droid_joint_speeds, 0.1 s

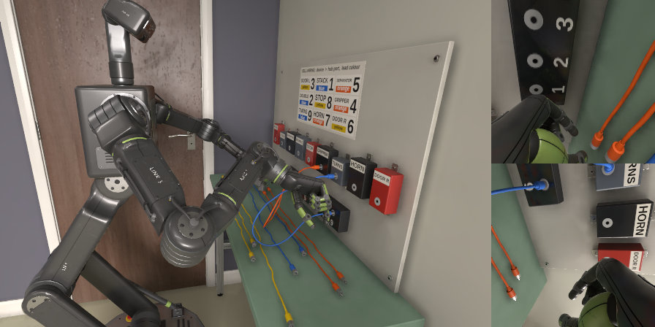R joints 34 46 -38 119 1 -97 16, 502 -353 171, 12 -70 -70, 99 10 8, 11, tips 15 28 124, 15 66 125, 7 43 74, -10 40 66, -21 39 60. L joints 65 28 -95 83 11 -89 56, 581 250 44, 8 71 -70, -100 2 -10, 12, tips 15 -28 124, 16 -65 126, 6 -43 74, -10 -40 66, -21 -39 59. Torso joints 445. Base. Camera 176 -890 497, 23 93 -29, 97 -24 2

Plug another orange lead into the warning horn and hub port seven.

[0.01, -0.38, -0.17, -0.84, -0.37, 0.25, 0.24, 0.89, 0.000, 0.000, 0.000, 0.000, 0.000, 0.000, 0.000, 0.000, 0.000, 0.000, 0.000, 0.000, 0.000, 0.000, 0.000, 0.00, 0.00, 0.00, 0.01, 0.00, 0.00, 0.00, 0.88, 0.000, 0.000, 0.000, 0.000, 0.000, 0.000, 0.000, 0.000, 0.000, 0.000, 0.000, 0.000, 0.000, 0.000, 0.000, 0.000, 0.000, 0.000, 0.00]
